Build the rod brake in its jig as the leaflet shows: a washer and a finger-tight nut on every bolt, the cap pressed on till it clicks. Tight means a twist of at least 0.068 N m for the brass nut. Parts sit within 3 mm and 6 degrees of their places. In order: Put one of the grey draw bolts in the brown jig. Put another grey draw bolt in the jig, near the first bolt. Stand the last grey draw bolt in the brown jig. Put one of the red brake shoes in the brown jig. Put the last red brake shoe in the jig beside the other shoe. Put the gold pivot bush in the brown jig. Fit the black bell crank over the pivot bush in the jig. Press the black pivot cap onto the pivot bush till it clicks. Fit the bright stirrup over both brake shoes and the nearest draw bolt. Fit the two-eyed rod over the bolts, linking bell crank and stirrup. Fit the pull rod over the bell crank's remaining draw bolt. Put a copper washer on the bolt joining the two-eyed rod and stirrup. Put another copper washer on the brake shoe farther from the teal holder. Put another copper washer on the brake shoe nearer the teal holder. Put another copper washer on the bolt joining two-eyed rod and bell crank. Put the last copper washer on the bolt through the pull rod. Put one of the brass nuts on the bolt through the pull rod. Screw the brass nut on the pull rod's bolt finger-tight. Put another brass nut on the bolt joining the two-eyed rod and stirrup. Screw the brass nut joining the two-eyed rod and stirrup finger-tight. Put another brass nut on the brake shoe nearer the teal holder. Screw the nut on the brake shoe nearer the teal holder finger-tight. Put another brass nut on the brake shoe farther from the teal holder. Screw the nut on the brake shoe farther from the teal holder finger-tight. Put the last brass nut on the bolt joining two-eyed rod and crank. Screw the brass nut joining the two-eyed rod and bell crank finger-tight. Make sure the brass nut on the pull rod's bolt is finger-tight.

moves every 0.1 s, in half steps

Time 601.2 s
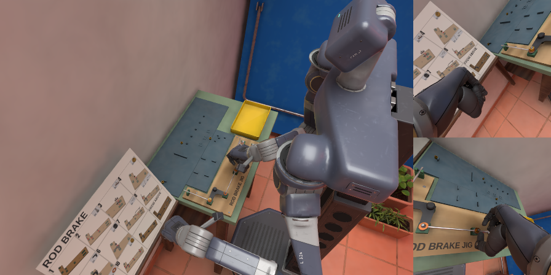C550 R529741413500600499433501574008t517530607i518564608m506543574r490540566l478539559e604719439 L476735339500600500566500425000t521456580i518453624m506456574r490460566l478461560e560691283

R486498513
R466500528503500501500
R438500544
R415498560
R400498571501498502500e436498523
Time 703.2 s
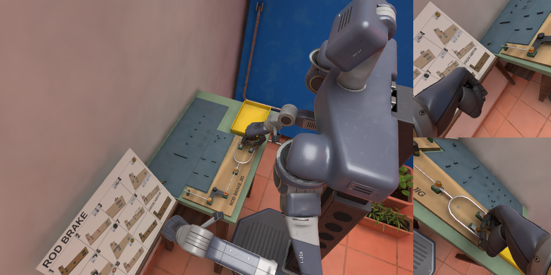C550 R549746446500600500404500529000t514536606i519554608m507544572r490541564l479541557e646693411 L477735339500600500566500425000t521456580i518453624m506456574r490460566l478461560e560691283

Rt506504498i500497498
Rt504498500i499503500
Rt504497500i499506500
Rt502497500
Rt498498500i503503500
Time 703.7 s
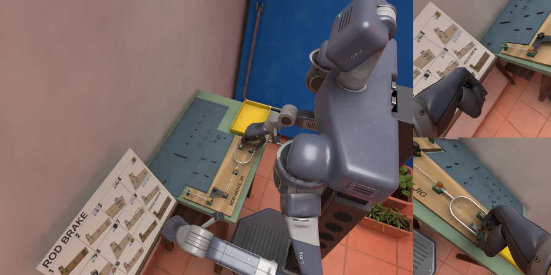C550 R549746445500600500404500528004t518533606i518560608m507544572r490541564l479541557e646693411 L477735339500600500566500425000t521456580i518453624m506456574r490460566l478461560e560691283

Rt493500500i506500500
Rt491501500i509497500
Rt492503500i506496500
Rt497504500i503495500
Rt502506499i498494499
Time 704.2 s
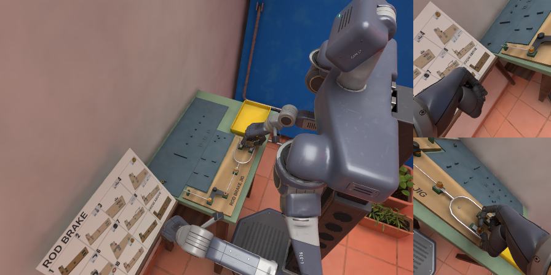C550 R549746445500600500404500529000t509536606i527556608m507544572r490541564l479541557e646693411 L477735339500600500566500425000t521456580i518453624m506456574r490460566l478461560e560691283

Rt505507499i496493498
Rt505504499i496495498
hold
Ri497496497
Rt505503498i497496497
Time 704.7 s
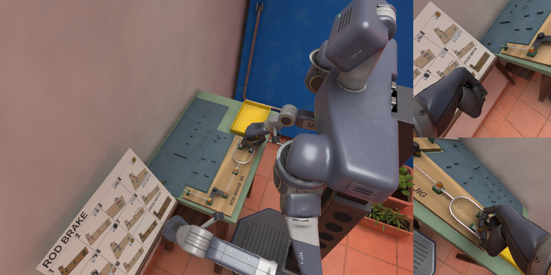C550 R549746445500600500404500529000t511537607i525554608m507544572r490541564l479541557e646693411 L476735339500600500566500425000t521456580i518453624m506456574r490460566l478461560e560691283

Rt505503498i496496497
Rt506503497i496496497
Rt506504497
hold
Rt504505498i499496498
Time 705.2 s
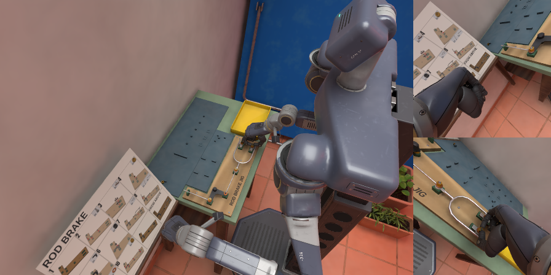C550 R549746445500600500404500529000t516535606i520555608m507544572r490541564l479541557e646693411 L477735339500600500566500425000t521456580i518453624m506456574r490460566l478461560e560691283

Rt503499500i499501499
Rt503498500i499504500
Rt502497500i499505500
Rt499498500i501504500
Rt494500500i505501500
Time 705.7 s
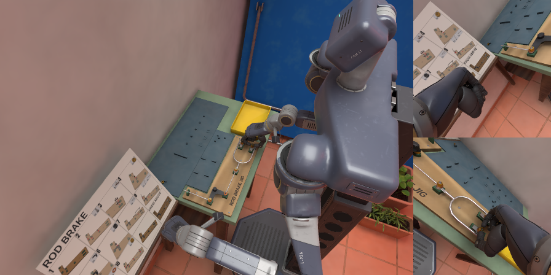C550 R549746445500600500404500529005t518532606i519560608m507544572r490541564l479541557e646693411 L476735339500600500566500425000t521456580i518453624m506456574r490460566l478461560e560691283

Rt490501500i508498500
Rt490502500i508496500
Rt495503500i504496499
Rt501505500i500494499
Rt504507499i496493498
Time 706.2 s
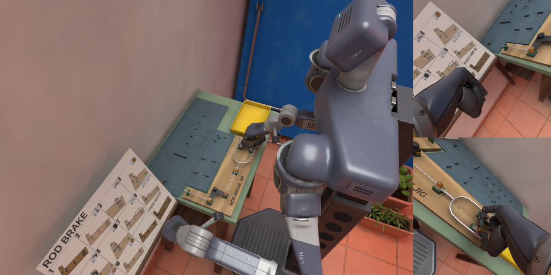C550 R549746445500600500404500529000t509537606i527555607m507544572r490541564l479541557e646693411 L477735339500600500566500425000t521456580i518453624m506456574r490460566l478461560e560691283

Rt505507498i496493498
Rt504503499i496496498
hold
Rt505503498
Rt505503498i497496497
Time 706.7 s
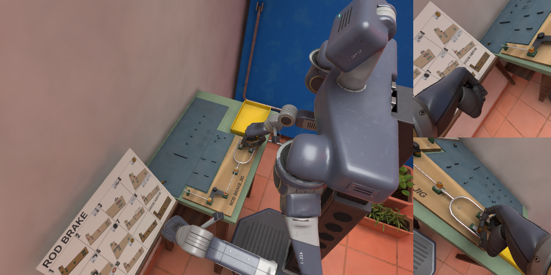C550 R548746445500600500404500529000t512536607i524555608m507544572r490541564l479541557e646693411 L476736339500600500566500425000t521456580i518453624m506456574r490460566l478461560e560691283

Rt506504497i497496497
Ri497496497
Rt505504497i498496497
Rt505504498
hold
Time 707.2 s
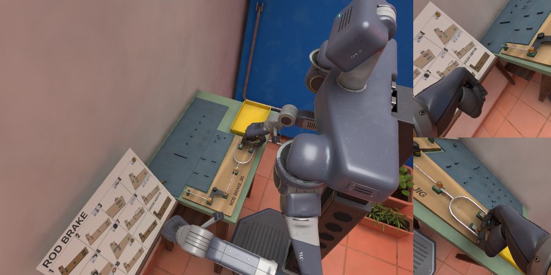C550 R549746445500600500404500529000t517535606i519556608m507544572r490541564l479541557e646693411 L477735339500600500566500425000t521456580i518453624m506456574r490460566l478461560e560691283

Rt502499500i499502500
Rt502497500i499505500
Rt500497500
Rt496499500i503503500
Rt492501500i507499500
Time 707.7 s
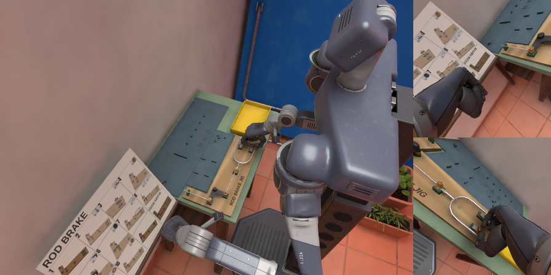C550 R549746445500600500404500529005t516532606i520560608m507544572r490541564l479541557e646693411 L476735339500600500566500425000t521456580i518453624m506456574r490460566l478461560e560691283

Rt490502500i509497500
Rt493503500i506496500
Rt498504500i502495499
Rt503506499i497493498
Rt505507499i496493498
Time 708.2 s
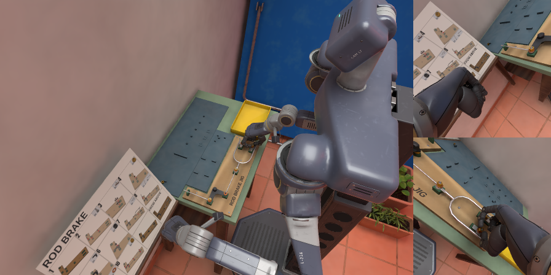C550 R549746445500600500404500529000t509537606i527554607m507544572r490541564l479541557e646693411 L477735339500600500566500425000t521456580i518453624m506456574r490460566l478461560e560691283

Rt505504499i496495498
hold
Rt505503498
Rt505503498i497496497
Rt505503498i496496497
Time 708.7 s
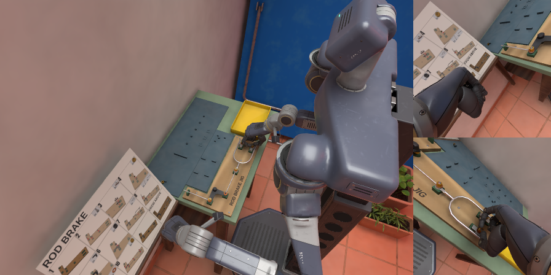C550 R549746445500600500404500529000t513536607i524555608m507544572r490541564l479541557e646693411 L476735339500600500566500425000t521456580i518453624m506456574r490460566l478461560e560691283

Rt506504497i496496497
Ri497496497
Rt505505497
Rt504505498
Rt503499500i499501500
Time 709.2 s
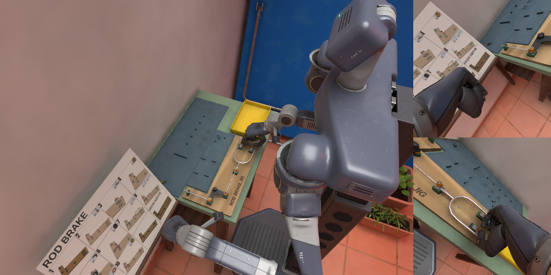C550 R549746445500600500404500529000t517535606i519556608m507544572r490541564l479541557e646693411 L477735339500600500566500425000t521456580i518453624m506456574r490460566l478461560e560691283

Rt502498500i499504500
Rt502497500i499505500
Rt498498500i502503500
Rt493500500i505501500
Rt490501500i508498500
